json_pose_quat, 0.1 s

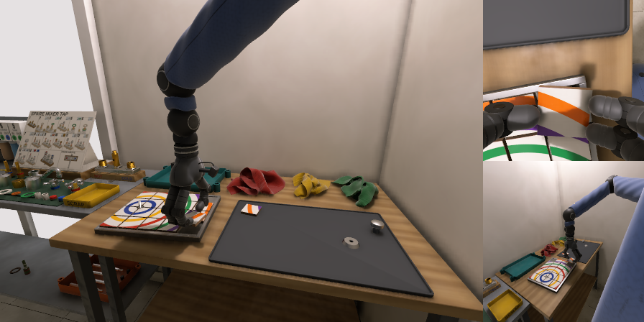R 604 -145 60, 0 -1 -100, -98 -20 0, 46, tips 0 -35 159, 15 34 160, -15 34 160. Base. Camera 225 -571 390, 79 54 -29, 56 -83 -1
{"arm": {"position": [0.604, -0.145, 0.060], "rotation": [0.001, 0.776, -0.631, 0.003], "gripper": 0.046, "thumb": [0.000, -0.035, 0.159], "index": [0.015, 0.034, 0.160], "middle": [-0.015, 0.034, 0.160]}, "base": [0.000, 0.000, 0.000]}

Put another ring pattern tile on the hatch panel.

{"arm": {"position": [0.603, -0.136, 0.047], "rotation": [-0.001, 0.832, -0.554, 0.001], "gripper": 0.031, "thumb": [0.000, -0.030, 0.157], "index": [0.015, 0.030, 0.159], "middle": [-0.015, 0.030, 0.159]}}
